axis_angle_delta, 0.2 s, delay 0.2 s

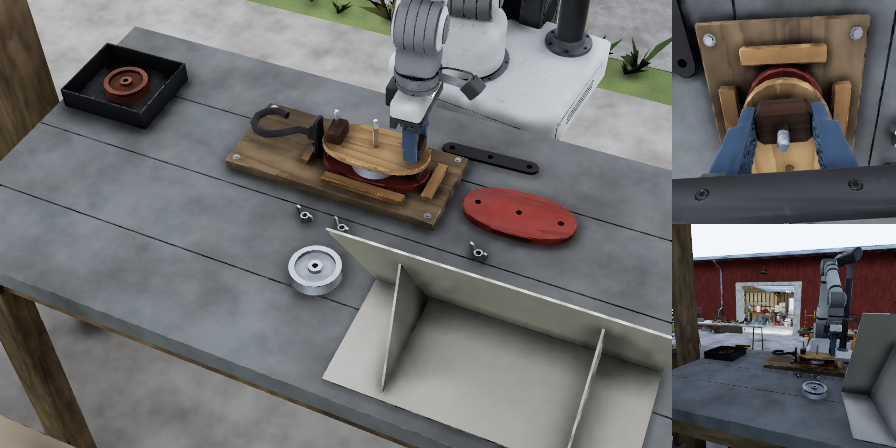R 431 96 912, 0 0 -100, 99 17 0, 39. Base. Camera 1413 615 1932, -56 -39 -73, -53 84 -4

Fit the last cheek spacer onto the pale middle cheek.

position: 0.0 0.0 -1.1; rotation: 0.29 -0.96 0.00 0.2; gripper: 2.7
base: 0.0 0.0 0.0
